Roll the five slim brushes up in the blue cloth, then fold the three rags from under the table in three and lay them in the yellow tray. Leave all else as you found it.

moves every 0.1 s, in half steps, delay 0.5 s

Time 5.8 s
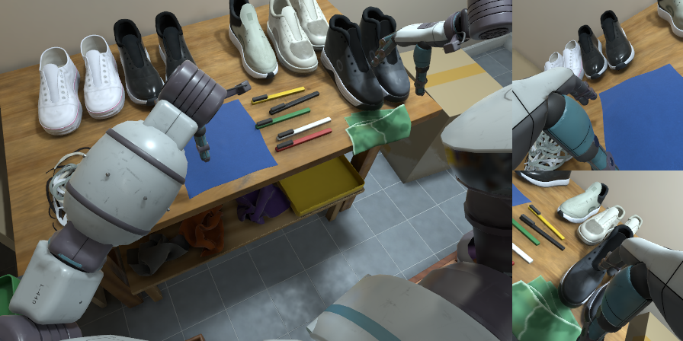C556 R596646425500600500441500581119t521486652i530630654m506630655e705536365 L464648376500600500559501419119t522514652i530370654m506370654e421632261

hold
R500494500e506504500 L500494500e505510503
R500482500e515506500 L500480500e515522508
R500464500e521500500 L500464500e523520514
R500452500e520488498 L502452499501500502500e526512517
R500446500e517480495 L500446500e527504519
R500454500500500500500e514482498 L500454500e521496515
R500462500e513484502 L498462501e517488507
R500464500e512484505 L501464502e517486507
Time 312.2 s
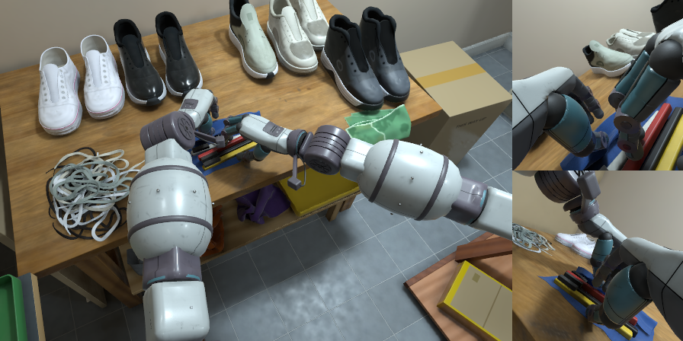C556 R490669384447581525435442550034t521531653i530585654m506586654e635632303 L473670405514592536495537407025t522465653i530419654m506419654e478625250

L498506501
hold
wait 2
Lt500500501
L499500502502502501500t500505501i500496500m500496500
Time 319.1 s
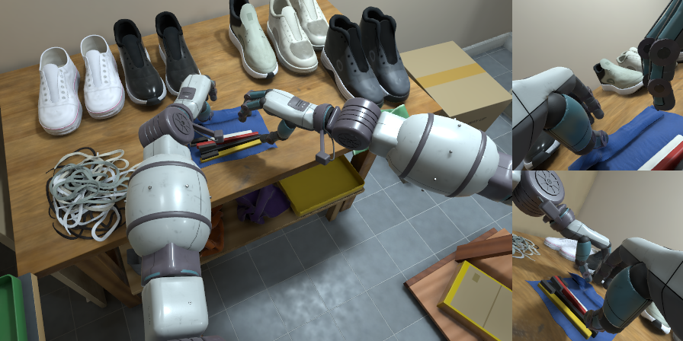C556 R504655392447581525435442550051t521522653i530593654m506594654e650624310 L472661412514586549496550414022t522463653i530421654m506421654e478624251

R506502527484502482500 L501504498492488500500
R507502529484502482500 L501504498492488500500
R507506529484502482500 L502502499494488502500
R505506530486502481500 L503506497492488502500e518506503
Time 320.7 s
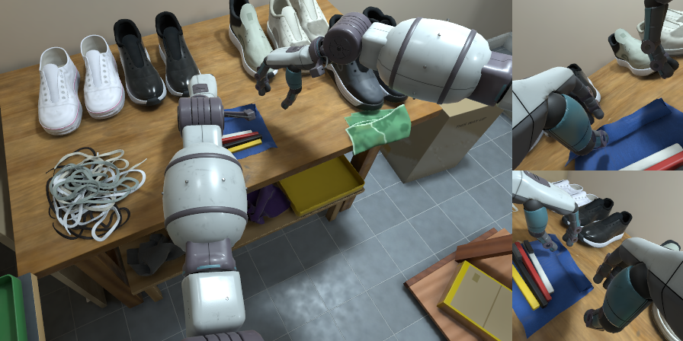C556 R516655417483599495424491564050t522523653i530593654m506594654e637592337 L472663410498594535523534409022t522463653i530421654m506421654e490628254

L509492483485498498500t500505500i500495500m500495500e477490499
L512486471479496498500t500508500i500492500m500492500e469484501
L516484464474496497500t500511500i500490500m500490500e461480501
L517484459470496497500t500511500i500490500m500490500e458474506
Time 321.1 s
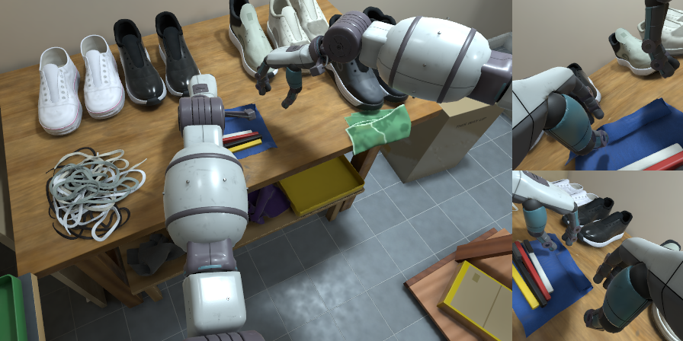C556 R516655417484599495424491564050t522523653i530593654m506594654e637592338 L472663410498594534523534409022t522463653i530421654m506421654e490629254

L517488459470496497500i500493500e472476512
L520488461472498496500
L521490458476498497500
R500502500 L524496453485498498500m500499500e485504484
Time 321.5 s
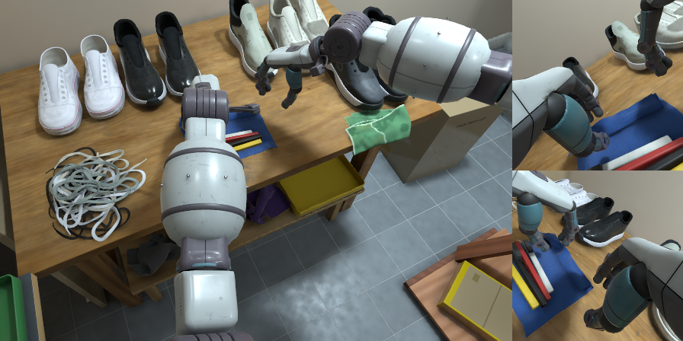C556 R516655417484599495424491564050t522523653i530593654m506594654e637592338 L475661404498598521526521406037t521471653i530413654m506413654e484626253

L527500450e480514466
L526504448
L528508448
L526514453
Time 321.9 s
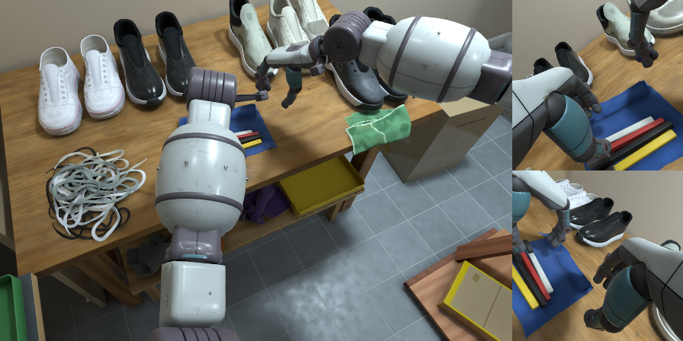C556 R517655417484599495424491564050t522523653i530593654m506594654e637592337 L479659394500600502528502404051t521478653i530406654m506406654e480623255

L525524459499498498500
L517540472498496499500
L510550484498494501500
L505544494500494500500
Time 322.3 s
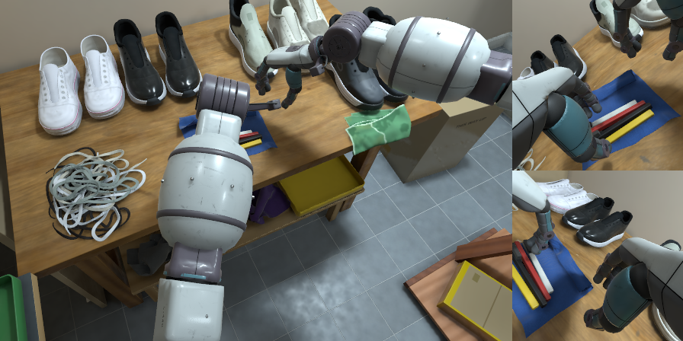C556 R516655417484599495424491564050t522523653i530593654m506594654e637592337 L484659385499600500529500404052t521478653i530406654m506406655e477626249

L502532499500496500500
L501514502
L502504499
hold
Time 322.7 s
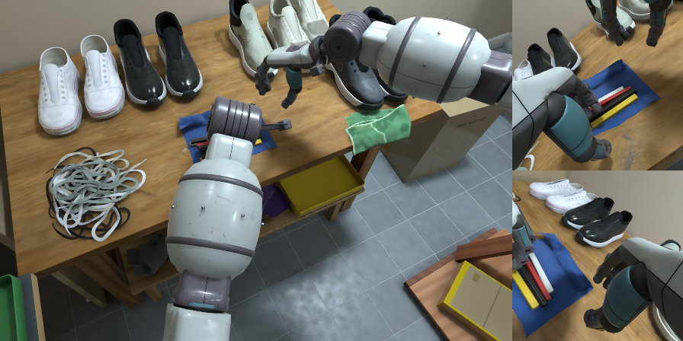C556 R516655417484599495424491564050t522523653i530593654m506594654e637592338 L488667377500600500531500405052t521478653i530406654m506406655e479632240

L500502500
hold
L499502504
L497502509
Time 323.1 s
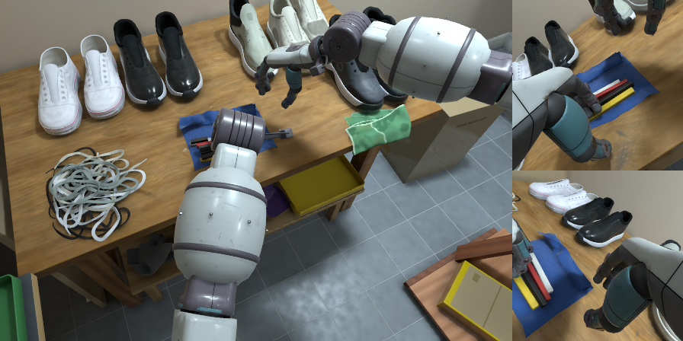C556 R516655417484599495424491564050t522523653i530593654m506594654e637592338 L489671377500600500533500406052t521478653i530406654m506406655e481633239

L498502515
L499502517
L501504516i501498501
L499504517
L499506517
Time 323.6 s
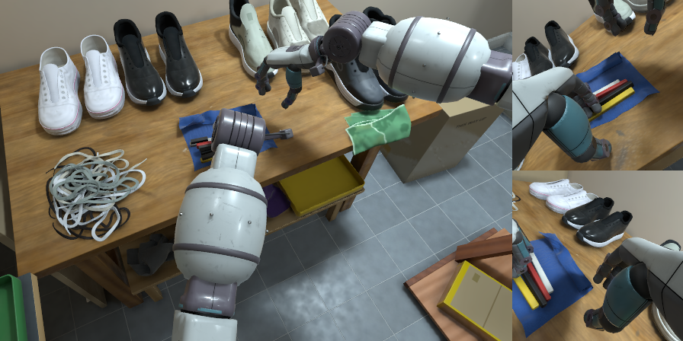C556 R516655417484599495424491564050t522523653i530593654m506594654e637592337 L489671377500600500533500406052t521478653i530407654m506406654e481633239

L499508519i500499500
L499508519m499499501
L499508519
L499506517
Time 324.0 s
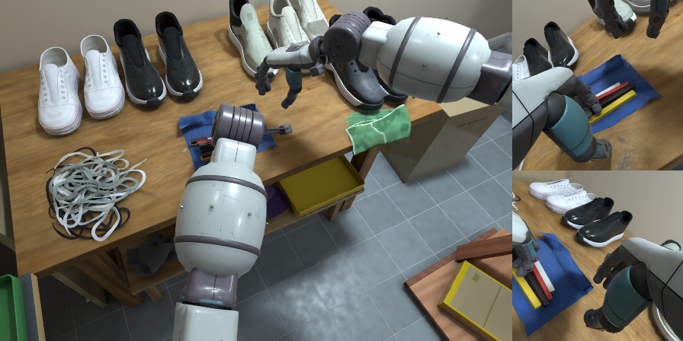C556 R516655417484599495424491564050t522523653i530593654m506594654e637592337 L488671380500600500533500406052t521478653i530406655m506406654e482632242

L499506517m500498500
L497504518i499500500
L497504518
L498502515i500501500
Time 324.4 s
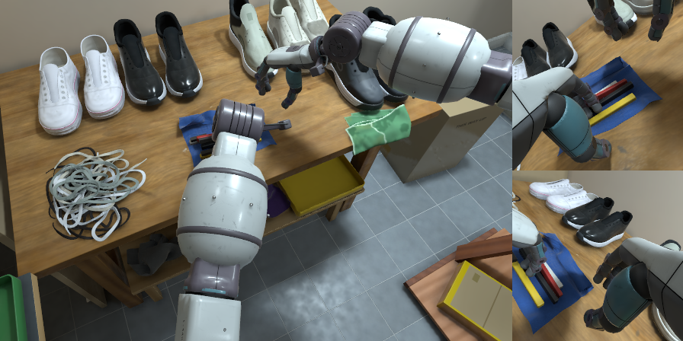C556 R516655417484599495424491564050t522523653i530593654m506594654e637592337 L488672385500600500533500406052t521478653i530406655m506406654e483630247

L499502511
Lm501497501
hold
hold
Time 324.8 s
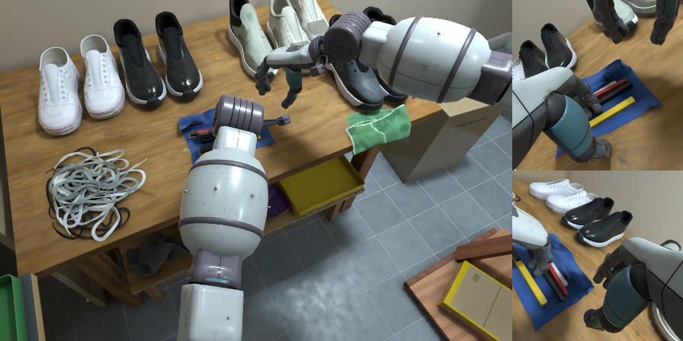C556 R516655417484599495424491564050t522523653i530593654m506594654e637592337 L488672388500600500533500406052t521478653i530405655m505407654e484629249

hold
L500490500t500499500i500502500m500500501
L499476498t500495500i500506500m500504500
L487464498t500492500i500509500m500509500
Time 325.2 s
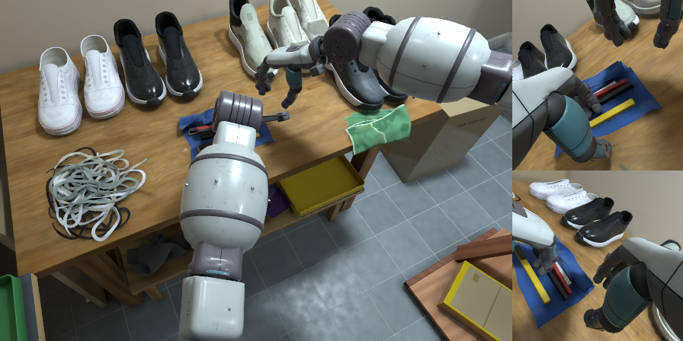C556 R516655417484599495424491564050t522523653i530593654m506594654e637592337 L488672390500600500533500406052t521478653i530406655m506406654e485628251

L474464495502502501500t500489500i500510500m500511499
L458474498504502501500t500489500m499511500
L448486501504504501500t500497500i500506500m499506500e466488489
L444498502504504501500t500497500m500504500
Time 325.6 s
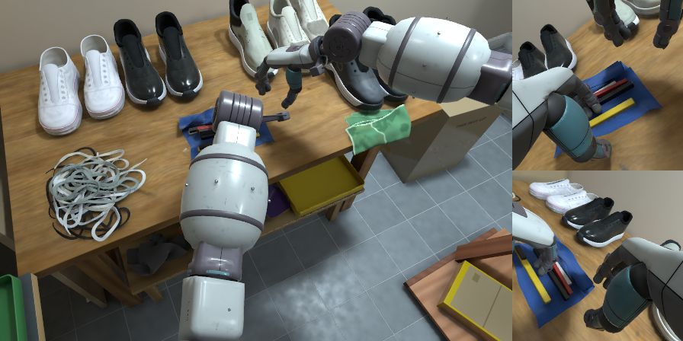C556 R516656417484599495424491564050t522523653i530593654m506594654e637592338 L488671390500600500533500406051t521478653i530407655m506405655e484628251

L450508500504502501500i500503499m500501499
L464516498t500493498i500505498m500503499
L480518497t500498500i500500499m500501500
L493514496t500498499i500501500
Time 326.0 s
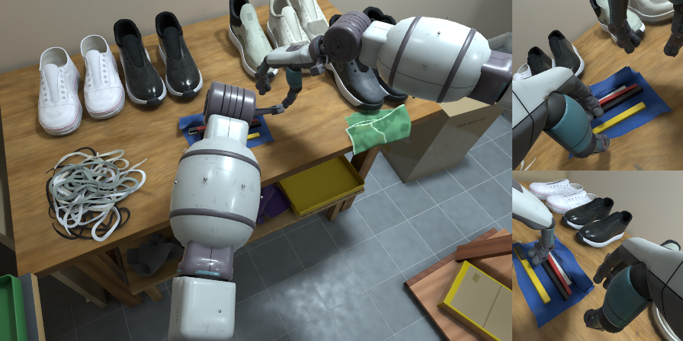C556 R516655417484599495424491564050t522523653i530593654m506594654e637592338 L482664389499600502532502405028t522466653i530418655m506418655e479626250

Lt500495499i500503500m500501500
L500500500t500501501i500499501m500499500
Lm500499500
Lt500504501m500499500
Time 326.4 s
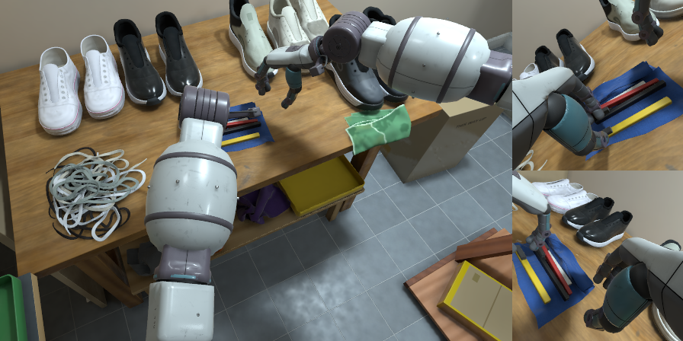C556 R516656417484599495424491564050t522523653i530593654m506594654e637592338 L473666390499600504530504405022t522464653i530422654m506420654e476625248

hold
L499504498
L502508493
L502512491
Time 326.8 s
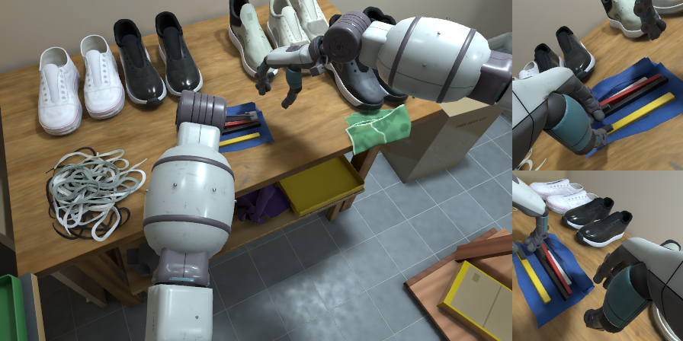C556 R516655417484599495424491564050t522523653i530593654m506594654e637592338 L472667389499600504531504405016t522460652i530424654m506421654e476626248

L502512493
L503512495
L504512493
L504510493500502500500
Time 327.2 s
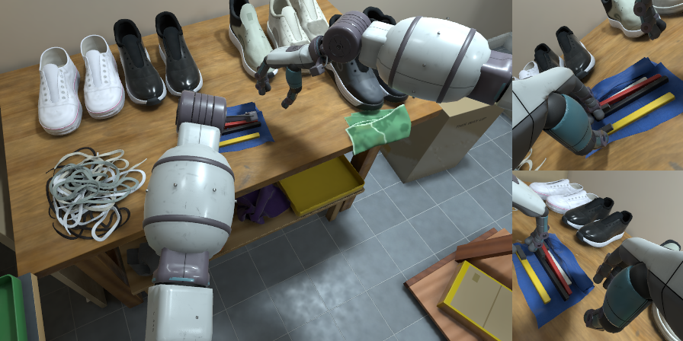C556 R516655417484599495424491564050t522523653i530593654m506594654e637592338 L472668389499600504531504405022t521464653i530421655m506420654e476626247

L504510493
L502510493500500500500
L502508493
L501504496
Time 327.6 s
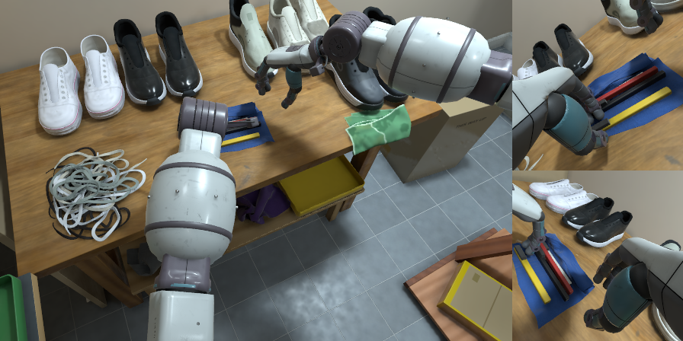C556 R516655417484599495424491564050t522523653i530593654m506594654e637592338 L472670388498600504531505405022t522464653i530421655m506420654e476627246

hold
hold
hold
hold
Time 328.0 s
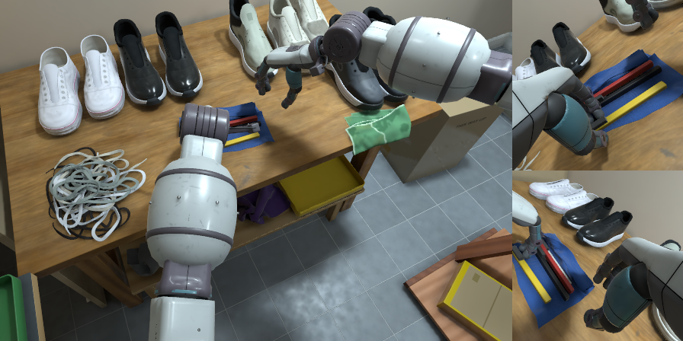C556 R516655417484599495424491564050t522523653i530593654m506594654e637592338 L473672386498600504530505405022t522464653i530421655m506420654e476628244

hold
hold
L502498499
hold
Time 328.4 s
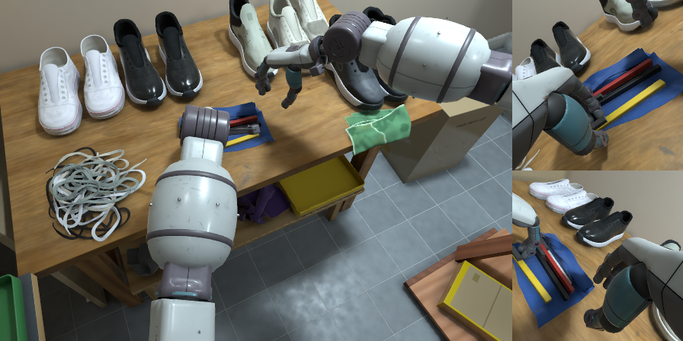C556 R516655417484599495424491564050t522523653i530593654m506594654e637592338 L473673386498600504530505405022t522464653i530421655m506420654e476629244

L500500500
hold
Lt500498500i500502500m500501500
L499500502t500494500i500505500m500505500
L499500504i500506500
Lt500495500i500506500m500505500
Lt500495500i500506500m500505500
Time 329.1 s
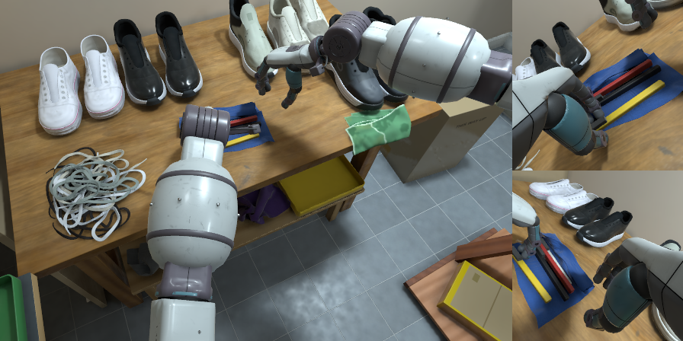C556 R516655417484599495424491564050t522523653i530593654m506594654e637592338 L473672386498600504530505405022t522464653i530421655m506420654e476629244

Lt500501500i500501500m500505500
Li500500499m500505500
Lm500505500
Lt500493499i500505499m500500499
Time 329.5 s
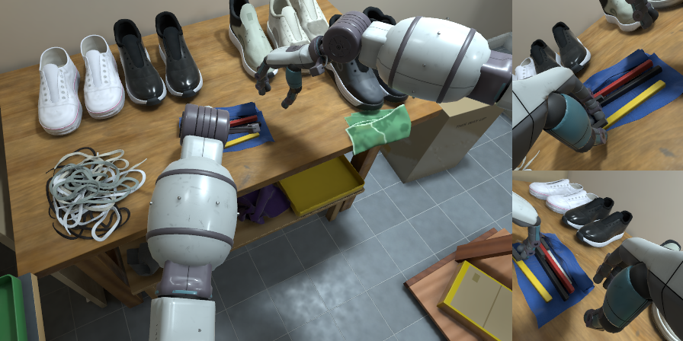C556 R516655417484599495424491564050t522523653i530593654m506594654e637592338 L473672386498600504530505405012t522459653i530426655m506425654e476628244

Lt501487497i500509498m500500499
Lt501483495i499511497m500501498
Li499511496m501504498
hold
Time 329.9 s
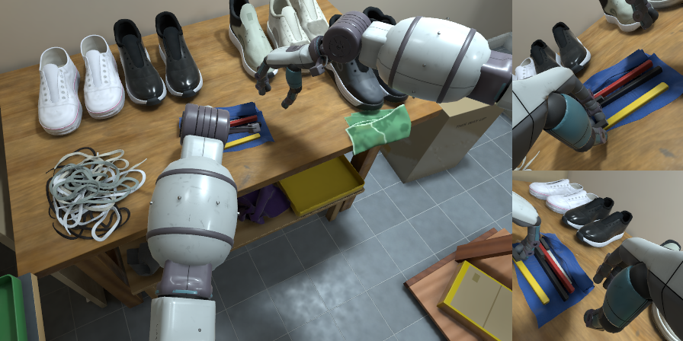C556 R516655417484599495424491564050t522523653i530593654m506594654e637592338 L473672386498600504530505405010t521460654i530427655m506431655e476628244

L500500500
L500492500m500505498
L500484500
L498474501
